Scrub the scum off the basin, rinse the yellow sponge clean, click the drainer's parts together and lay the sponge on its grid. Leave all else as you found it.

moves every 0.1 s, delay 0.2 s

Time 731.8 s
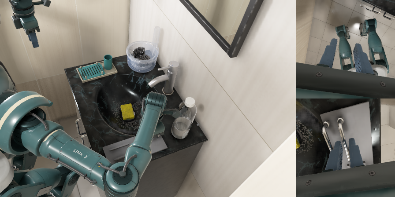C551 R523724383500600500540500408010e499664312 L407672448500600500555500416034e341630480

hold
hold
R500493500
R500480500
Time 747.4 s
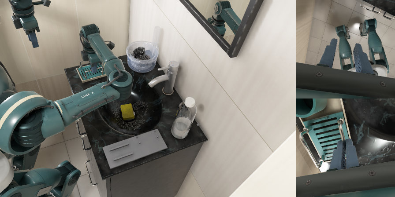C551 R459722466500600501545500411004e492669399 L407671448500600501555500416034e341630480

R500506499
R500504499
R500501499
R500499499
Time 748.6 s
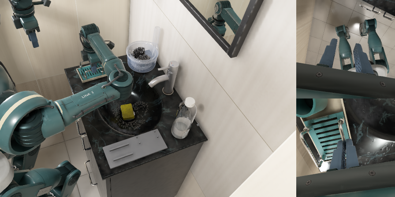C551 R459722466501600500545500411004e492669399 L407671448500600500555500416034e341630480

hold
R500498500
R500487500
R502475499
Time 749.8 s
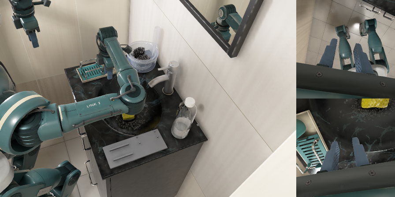C551 R480714450500600500540500409032e503665382 L407672448500600500555500416034e341630480

R539522473500508500540
R536526475500508500538
R525535482499506500500
R514542490499503500500
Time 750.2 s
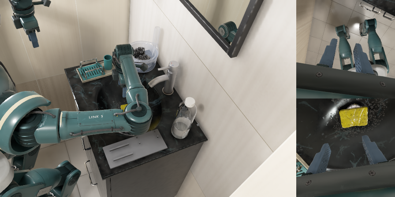C551 R496722437500600501529501404068e508668365 L407671448500600500555500416034e341630480

R506539495
R502530498
R500516500
hold
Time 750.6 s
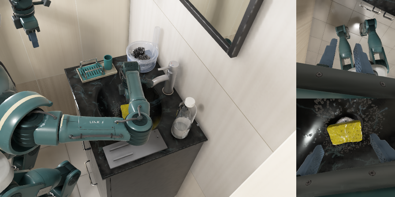C551 R502739432500600500525500403092e509673359 L407672448500600500555500416034e341630480

hold
hold
R498511500500502500500
R496522500
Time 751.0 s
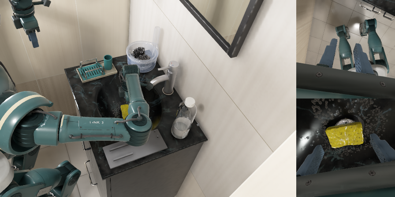C551 R502741433500600500525500403092e508675359 L407672448500600500555500416034e341630480

R496526499500502500500
R497524500
R499521500
R499517500
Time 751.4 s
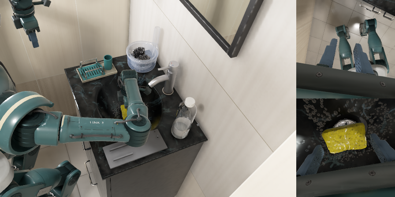C551 R500750432500600500522500402092e508678360 L407672448500600500555500416034e341630480

R500510500
hold
hold
hold
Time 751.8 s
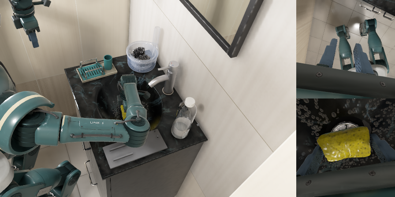C551 R500756433500600500522500402092e507681361 L407672448500600500555500416034e341630480

R500499500500500500476
hold
R500500500
hold
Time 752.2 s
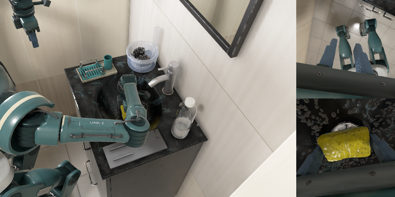C551 R500756433500600500522500402086e507681361 L407672448500600500555500416034e341630480

hold
R500500500500500500497
hold
hold
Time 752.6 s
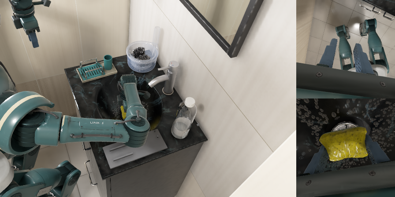C551 R500756433500600500522500402067e507681361 L407672448500600500555500416034e341630480

hold
hold
hold
hold
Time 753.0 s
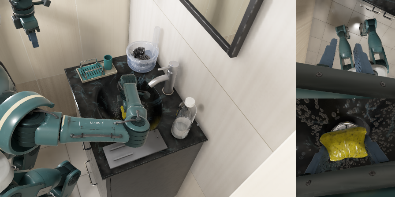C551 R500756433500600500522500402067e507681361 L407672448500600500555500416034e341630480

R501489500
R501477500500501500500
R498467502500504500500
R495462504500507500500
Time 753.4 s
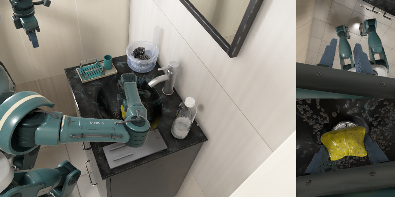C551 R500753433500600500522500402066e507680361 L407672448500600500555500416034e341630480

R491459508500511500500
R488459510500516500500
R486461512500518500500
R484464513499518500500
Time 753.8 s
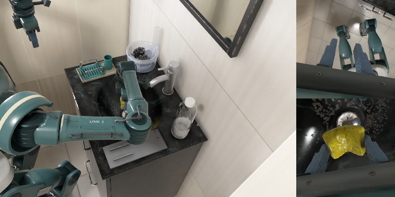C551 R498736435500600500508500400066e508675361 L407672448500600500555500416034e341630480

R482469515499518500500
R481474516500518500500
R479480518500517500500
R476485519500517500500
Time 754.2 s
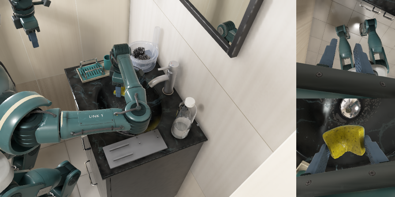C551 R491721441500600500481500402066e507670368 L407672448500600500555500416034e341630480

R475489520500518500500
R475490521500518500500e489494525
R474491521500518500500e487491527
R473492521500518500500e486493526
